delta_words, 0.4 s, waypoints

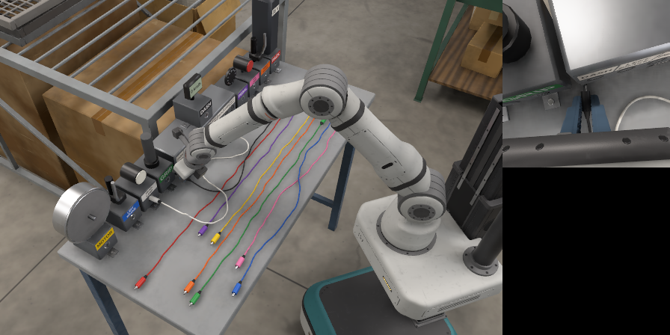R -199 1099 948, -32 91 28, 66 0 75, 12. Base. Camera 1956, 0 75 67, 100 0 0

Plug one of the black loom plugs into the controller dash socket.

R right 18 up 38 near 2 ccw 7 close 12 B500500500
